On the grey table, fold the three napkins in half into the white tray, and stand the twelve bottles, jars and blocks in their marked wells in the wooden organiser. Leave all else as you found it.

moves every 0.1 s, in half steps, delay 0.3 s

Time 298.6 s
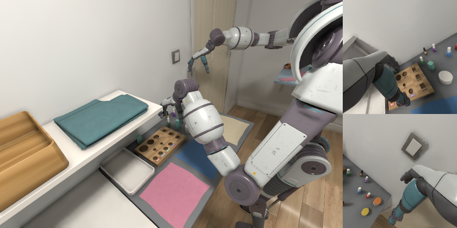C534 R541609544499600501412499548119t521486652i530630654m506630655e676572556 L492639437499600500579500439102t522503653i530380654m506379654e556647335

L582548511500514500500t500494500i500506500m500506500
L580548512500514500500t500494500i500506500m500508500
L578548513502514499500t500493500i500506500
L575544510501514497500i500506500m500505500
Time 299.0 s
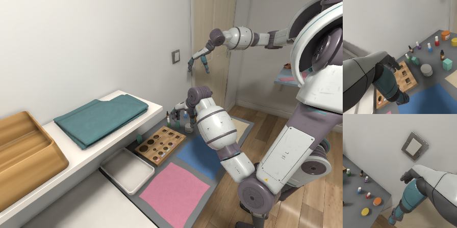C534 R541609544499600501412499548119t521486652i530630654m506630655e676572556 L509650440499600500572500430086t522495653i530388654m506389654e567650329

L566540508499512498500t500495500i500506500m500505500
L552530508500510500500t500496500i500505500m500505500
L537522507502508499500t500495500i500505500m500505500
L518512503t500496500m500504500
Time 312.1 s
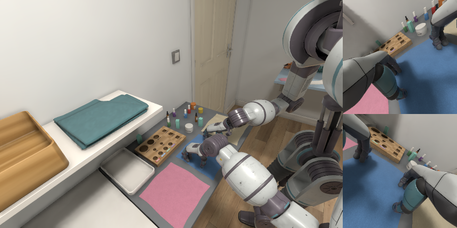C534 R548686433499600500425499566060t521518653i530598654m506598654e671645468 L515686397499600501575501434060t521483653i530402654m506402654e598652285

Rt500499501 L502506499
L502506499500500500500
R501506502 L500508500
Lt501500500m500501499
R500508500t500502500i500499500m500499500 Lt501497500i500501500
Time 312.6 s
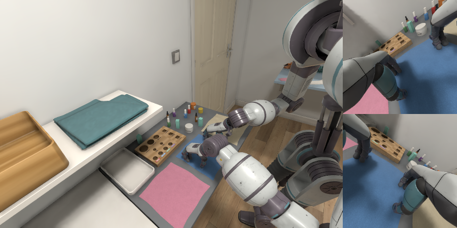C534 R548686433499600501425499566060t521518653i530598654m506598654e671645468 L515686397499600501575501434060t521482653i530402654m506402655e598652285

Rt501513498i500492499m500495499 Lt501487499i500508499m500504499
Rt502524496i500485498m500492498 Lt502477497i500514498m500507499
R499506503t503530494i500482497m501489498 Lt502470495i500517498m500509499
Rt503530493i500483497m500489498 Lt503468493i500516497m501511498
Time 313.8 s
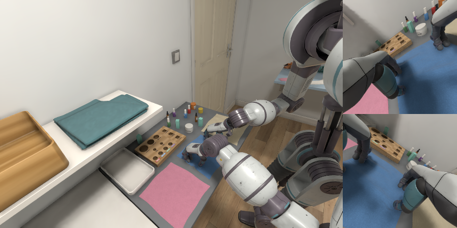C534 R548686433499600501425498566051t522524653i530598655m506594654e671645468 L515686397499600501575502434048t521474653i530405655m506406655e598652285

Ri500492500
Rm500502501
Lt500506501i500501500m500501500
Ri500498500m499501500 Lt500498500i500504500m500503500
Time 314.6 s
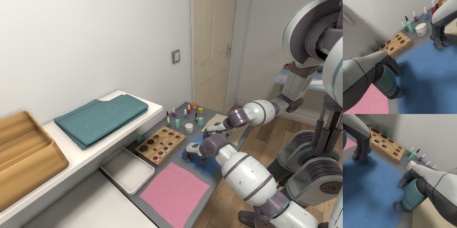C534 R547686433499600501425499566051t521523653i530594655m506595655e671645468 L515686397499600500575501434048t521477653i530409655m506409655e598652285

Rt499493500m501500500 Lt500493499i500505500
L500502500t498527507i500484504m500493503
Rm501499500 Lt498535507i500477504m500489503
R500500500 L500500500t499525504i500480503m500490502
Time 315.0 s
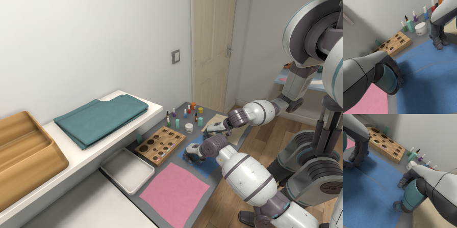C534 R547686433499600501425499566051t521522653i530593655m505595655e671645468 L515687397499600501575501434002t523446646i530428651m506421652e598652285

Rm500499500 Lt499518502i500488501
Rt500499500 L502504499t499513501i500498500
Rt501504500 Lt499512501i500503500
Rt501505500 Lt499510501i500505500
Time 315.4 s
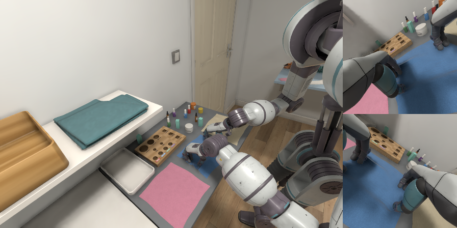C534 R547686433499600501425499566056t521518653i530593655m506594654e671645468 L515687397499600501575502434042t522471653i530407655m506411654e598652285

hold
Lt500506501
Rt500501500 Lt500504501
hold
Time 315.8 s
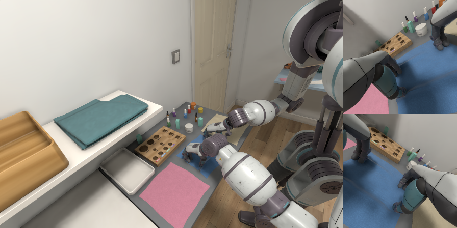C534 R547686433499600501425499566052t521521653i530593655m506594654e671645468 L515686397499600501575501434048t521478653i530409655m506410655e598652286

Lt500501500i500503500m500502500
R500502500 Lt500495500i500506500m500505500
R500504500 Lt500494500i500506500m500505500
R500506500 Lt500494500i500506500m500505500
Lt500493499i500506500m500505500
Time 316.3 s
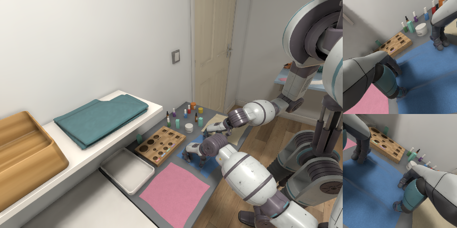C534 R547686433499600501425499566051t521522653i530593655m506594654e671645468 L515686397499600500575501434044t521477654i530413655m506412655e598652286

Rt500501500 Lt500492499i500506500m500505500
Lt501497499i500506500m500505500
Li500506500m500505500
Ri500501499m499499500 L498504501i500507500m500505500
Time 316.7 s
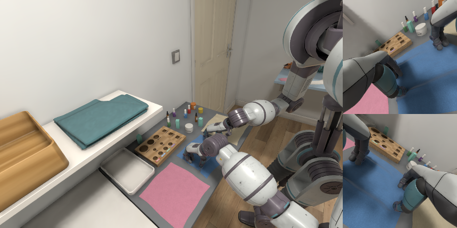C534 R547686433499600501425499566051t521522653i530593655m506594654e671645468 L515686397499600500575501434035t521475654i530420655m506419655e598652285

Li500507499m500505500
Li500508499m500505500
Li500503499m500505500
Ri500500501 L502506499m500505500
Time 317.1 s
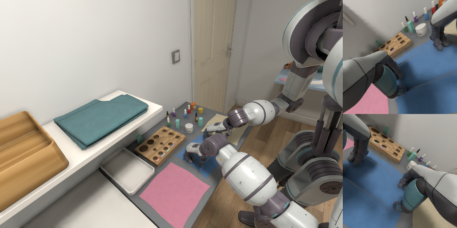C534 R547686433499600501425499566052t521522653i530594654m506594654e671645468 L515686397499600501575502434026t522472653i530426656m506425655e598652285

Lm500505500
Rt500502500 Lm500505500
Lm500506500
Rt501502500m501500500 Lm500506500
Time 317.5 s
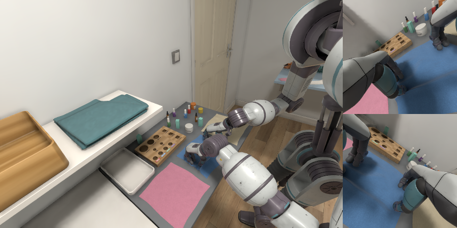C534 R547686433499600501425499566052t521522653i530594655m505594654e671645468 L515686397499600501575502434021t522471653i530428655m506431655e598652285

Ri500499500 Lt500491499i500505498m500503498
Lt502476495i499514495m500507496
R500504500 Lt503464489i499522491m501510494
Lt504465487i499520491m501511494
Li500518492m501509496
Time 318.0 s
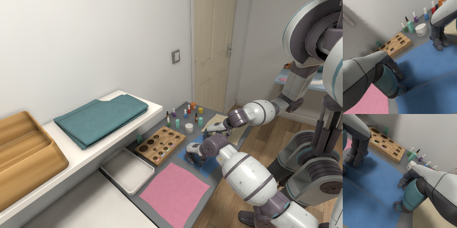C534 R547686433499600501425499566051t521522653i530594655m506593654e671645468 L515686397499600501575502434015t522469653i530432653m506436654e598652285

L498504501t503472489m501509497
R500506500 Lt504471488i497518492m501510496
Ri500499499 Lt504470488i499520491m500511495
Rt501502500 L499506498i500521491m498510495
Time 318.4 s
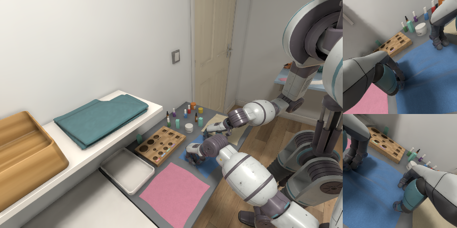C534 R547686433499600501425499566051t521522653i530594655m506593654e671645468 L515687397499600501575501434000t522456650i531439652m507441652e598652285

Lt505468487i500521490
Lt505467487i499522490
Ri500501501 Lt505466486
Rm499500500
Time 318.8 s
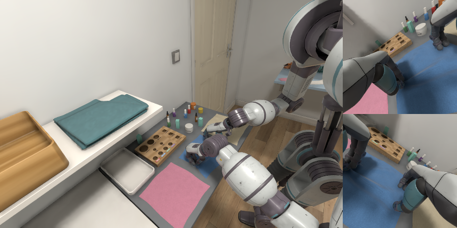C534 R547686433499600501425499566050t521522653i530593654m506594654e671645468 L515687397499600501575502434000t521457651i529441653m507443653e598652285

Lt505465485i498522489
L501506502
R500504500
Lt505464485
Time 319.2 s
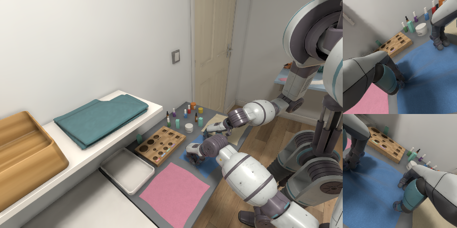C534 R547686433499600501425499566050t521523653i530593655m506594654e671645468 L515687397499600501575502434000t521458652i530442653m509442653e598652285

L502506499
R498506501 L502504499
hold
R498504501
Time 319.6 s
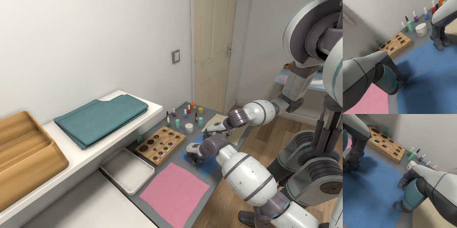C534 R547686433499600501425499566050t521523653i530593655m505594654e671645468 L515686397499600501575502434000t521457652i530442653m509442653e598652285

hold
Rt500501500
hold
R500506500m501500500
Ri500501499
hold
Ri500501500 L500506500
hold
R500504500
Rt501500500i500499500 L501506502
hold
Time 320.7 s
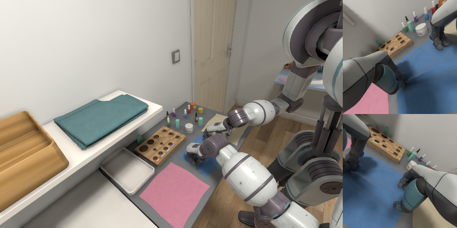C534 R547686433499600501425499566050t521523653i530594654m506594654e671645467 L515686397499600501575502434000t521457652i530442653m509442653e598652285

R498506501m499500500
L500506500
hold
R500504500
hold
R500506500
hold
Rm501501501
L500504500
R500504500
L500506500
hold
R500506500
hold
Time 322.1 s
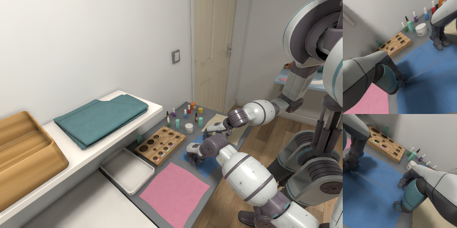C534 R547686433499600501425499566051t522522653i530593654m506593655e671645467 L515686397499600501575502434000t521457652i530442653m509442653e598652285

Rt499500500
hold
hold
hold
hold
R500504500m499502500
hold
R500506500
hold
hold
Rt500499500
hold
hold
Rm501501501
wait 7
R500504500
hold
hold
Rt499499500
Rm500501500
Rt499499501
hold
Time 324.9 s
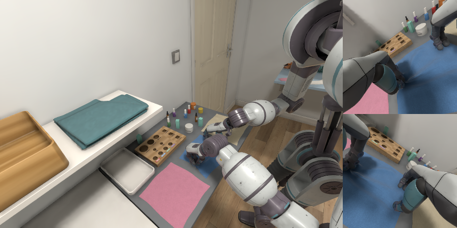C534 R547686433499600501425499566051t522522653i530593654m506594654e671645467 L515686397499600501575502434000t521457652i530442653m509442653e598652285

hold
Rt499499500
Rm500499500
hold
Rt499498500i500501500m500501500
Rt499494500i500504500m500504500
Rm500505500
Rt499493500
Rt499499500i500499500m499500500
Rt500505500i500495500m500496500
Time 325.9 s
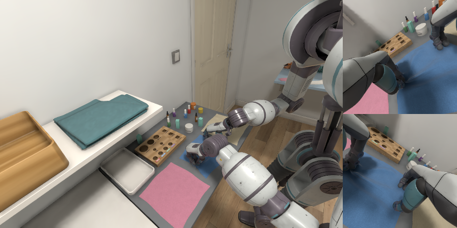C534 R547686433499600501425499566054t521522654i530596654m506596654e671645467 L515686397499600501575502434000t521457652i530442653m509442653e598652285

Rm500495500
R500506500i500495500m500495500
Rt500505500i500496500m500495500
R498504501t500505500i500496500m500495500
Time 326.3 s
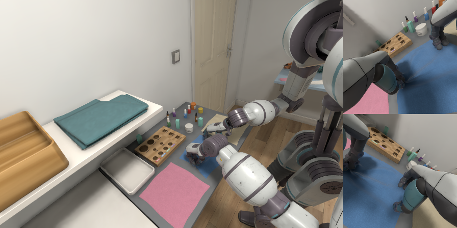C534 R547686433499600501425499566053t521521654i530594654m506596654e671645467 L515686397499600501575502434000t521457652i530442653m509442653e598652285

Rt500506499i500496500m500495500
Rt500507499i500496500m500495500
Ri500496500m500495500
Rt501505500i500496500m500495500
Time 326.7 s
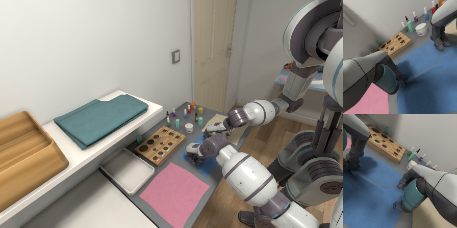C534 R547686433499600500425499566047t521522654i530589654m506590654e671645467 L515686397499600501575502434000t521457652i530442653m509442653e598652285

Ri500496500m500495500
Rt500505500i500496500m500495500
Rt500505500i500496500m500495500
Rt500506500i500496500m500495500
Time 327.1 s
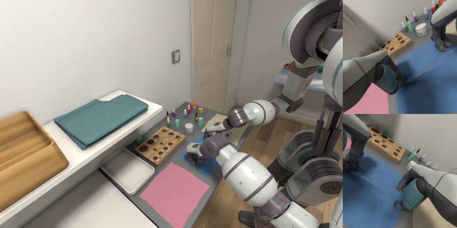C534 R547686433499600501425499566037t521527653i530584654m506584655e671645467 L515686397499600501575502434000t521457652i530442653m509442653e598652285

Rt500507500i500496500m500494500
R499506503t501508500i500495500m500494500
Rt501509499i500495500m500494500
R499506503t501510499i500495500m500494500
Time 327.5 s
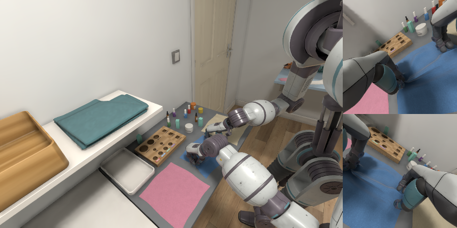C534 R547686433499600501425499566030t521529654i530579654m506579655e671645467 L515686397499600501575502434000t521457652i530442653m509442653e598652285

R497504502t500510499i500495500m500494500
Rt500510499i500495500m500494500
R498504501t500508499i500495500m500494499
Rt500508499i500495500m500494499
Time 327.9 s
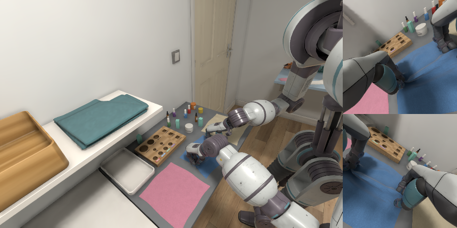C534 R548686433500600500425500566019t521533654i530573655m506571655e671645467 L515686397499600501575502434000t521457652i530442653m509442653e598652285

Rt500508500i500494500m500494500
Rt500508499i500494499
Rt500509499i500494499
R499506503t500510499
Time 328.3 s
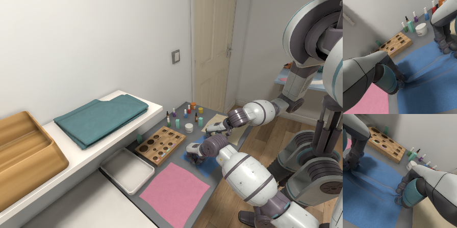C534 R547686433499600500425499566005t521540654i530567655m506563654e671645467 L515686397499600501575502434000t521457652i530442653m509442653e598652285

Rt502517496i499492497m500496498
R499506503t503532488i499482492m501491495
R499504503t505544480i498473487m501487492
Rt505543480
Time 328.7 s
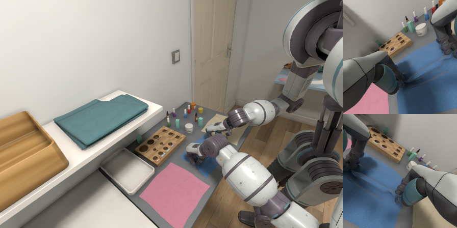C534 R547686433499600500425499566000t521541655i530563655m506561655e671645467 L515686397499600501575502434000t521457652i530442653m509442653e598652285

hold
R500506500
hold
hold
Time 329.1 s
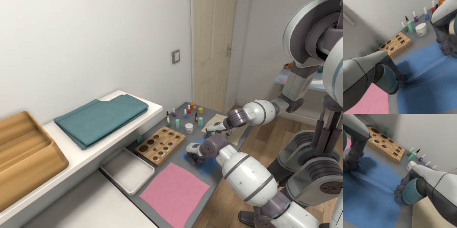C534 R547686434499600501425499566000t523544655i531562655m511561655e671645467 L515686397499600501575502434000t521457652i530442653m509442653e598652285

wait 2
R500498500 L501498502
R500490500 L501490502
R500482500501500502500 L499480503501500502500
R500474500 L499470503i498521489
R500470500501500502500 L500466500
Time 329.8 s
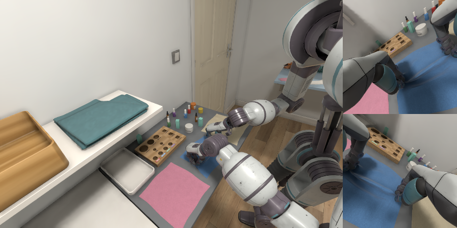C534 R547685433499600501425499566000t523544655i530562655m511561655e671645467 L515686397499600501575501434000t521457652i530443653m509442653e598652285

R500468500 L500466500501500502500
R500468500501500502500 L498466501503500501500
R498466501504500502500e490500506 L500466500503500501500
R497466499504498502500 L500464500502498503500
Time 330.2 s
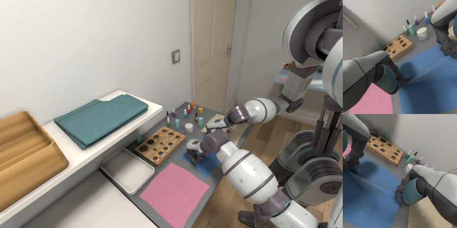C534 R547679434498600501425497566000t523544654i530562655m511561655e671645467 L515679397497600502575503434000t521457652i530443653m509442653e597652286

R497466499504498502500 L497464499503498505500
R496466500503498505500 L497466499505498504500
R494464501503498505500 L497466499505500504500
R494466501505498504500 L497470499503498505500
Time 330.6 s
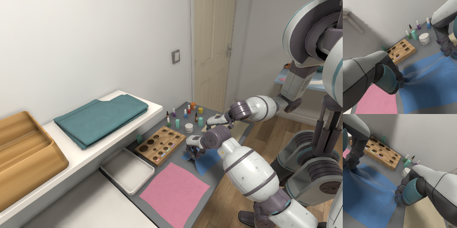C534 R547671434495600504425494565000t523544654i530562655m511561655e669645468 L515671398495600504575506435000t521457652i530443653m509442653e596652286

R492470503505498504500 L494472499503496505500
R488476503506494506500 L494474499506494506500
R483476503505492509500e489494523 L492474498507492507500
R479478504506490510500 L490476495506490510500
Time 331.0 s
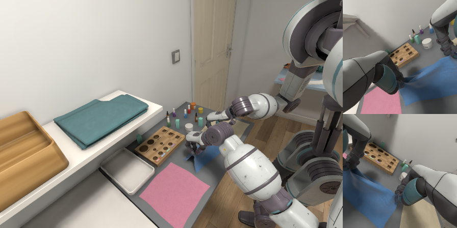C534 R545664434492599507424489564000t523544654i530562655m511562655e667646468 L514664397492599507576511436000t521457652i530443653m509442653e596652286

R474480504505490509500 L487480494506490510500
R474482504507490507500 L487482494505492509500
R474486504506492506500 L487486494504492507500
R478490502504494507500 L490490495503494505500
